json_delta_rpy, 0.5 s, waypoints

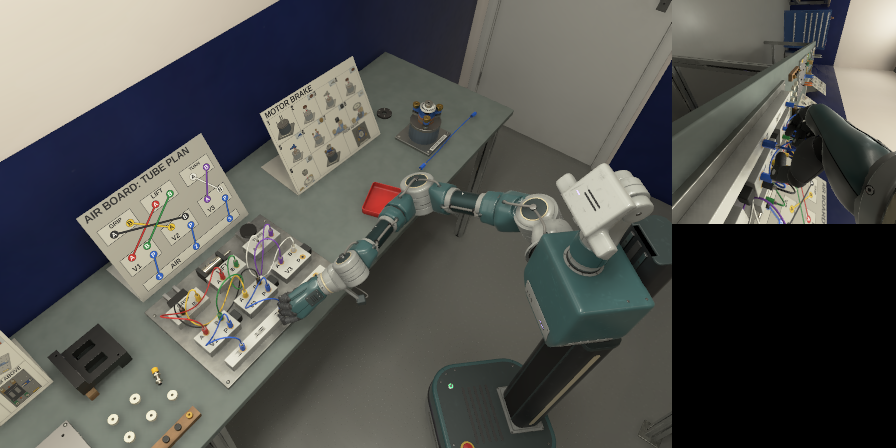R 692 -157 899, 66 -43 -62, 55 83 1, 17, tips 17 25 106, 17 69 108, 6 43 75, -10 40 66, -22 39 59. Base. Camera 638 520 2100, -8 -61 -79, -99 12 0

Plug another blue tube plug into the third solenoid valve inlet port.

{"arm": {"position": {"x": -42.8, "y": 8.9, "z": 158.2}, "rotation": {"roll": 4.6, "pitch": 2.2, "yaw": -4.7}, "thumb": {"thumb_x": 0.1, "thumb_y": -0.1, "thumb_z": -0.1}, "index": {"index_x": -0.1, "index_y": -0.3, "index_z": 0.0}, "middle": {"middle_x": 0.0, "middle_y": 0.1, "middle_z": 0.2}, "ring": {"ring_x": 0.2, "ring_y": -0.7, "ring_z": -0.4}, "little": {"little_x": 0.2, "little_y": -0.8, "little_z": -0.5}}, "base": {"forward": 0.1, "left": 0.1, "turn_left": 0.0}}
